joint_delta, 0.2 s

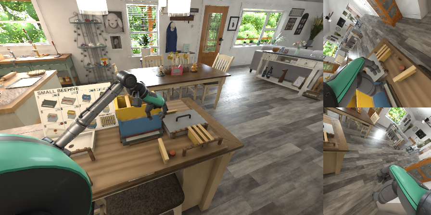R joints 64 101 -31 117 97 -83 22, 366 -405 1350, 0 0 -100, 100 -1 0, 34, tips 15 22 124, 21 72 125, 4 72 125, -13 72 122, -27 74 109. L joints 21 52 -1 113 66 -85 -22, 467 313 1157, 11 13 -98, -75 67 0, 32, tips 15 -23 124, 24 -70 126, 6 -70 125, -10 -40 66, -22 -40 59. Torso joints 422. Base. Head 31 32. Camera 79 46 1503, 72 44 -53, 52 -85 0

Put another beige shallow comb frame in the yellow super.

R500499501500500499501499t500500500m500500500r500499500l500500500 L461479469537454535526501t500500500i500500500m500500500r500500499l500500500 B500500500 E499500
